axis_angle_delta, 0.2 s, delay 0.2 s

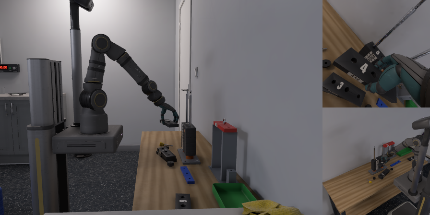R 430 111 194, 0 3 -100, 99 13 0, 43, tips 11 12 104, 19 66 105, 5 69 105. Base. Camera 346 -1184 438, 3 99 -13, 100 -3 0

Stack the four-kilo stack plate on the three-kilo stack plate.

position: -1.2 -0.2 -10.7; rotation: 0.13 -0.01 0.99 3.1; gripper: 2.9; thumb: 0.4 4.4 -1.8; index: -0.2 -2.3 -0.6; middle: -0.1 -2.6 -0.9
base: 0.0 0.0 0.0
